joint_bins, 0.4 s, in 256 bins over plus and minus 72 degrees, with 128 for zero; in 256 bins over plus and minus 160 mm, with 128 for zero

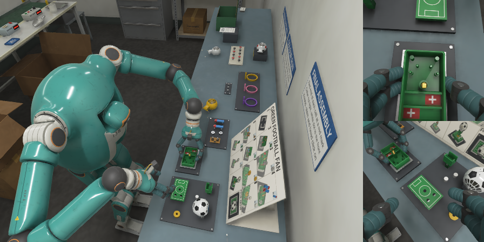R joints 24 71 -5 133 -100 67 -88, 408 -215 152, 41 50 -77, 77 -64 -1, 68, tips 0 -43 146, 12 42 146, -12 42 146. L joints 65 39 -54 97 -100 69 -118, 458 -5 37, 0 -51 -86, -100 0 0, 53, tips 0 35 145, 12 -34 146, -12 -34 146. Torso joints 470. Base. Camera 618 -634 936, -20 67 -72, 97 23 -6

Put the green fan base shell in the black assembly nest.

128 128 128 128 128 128 128 138 128 128 128 128 128 128 128 128 128 127 128 127 127 127 127 127 77 128 128 128 128 128 128 128 128 128 128 128 128 128
